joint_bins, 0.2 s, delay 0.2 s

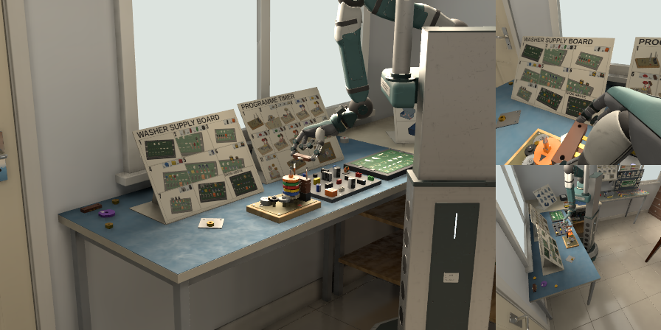R joints -93 60 133 -66 56, 3 455 948, -52 42 -74, 63 78 0, 44, tips 16 6 125, 15 84 125, 7 45 63. Torso joints 826. Base. Camera -2217 568 1625, 95 3 -31, 3 -100 -1

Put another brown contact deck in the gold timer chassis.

127 133 124 125 130 76 128 128 128 128 128 128 128 128 128 128 128 128 128
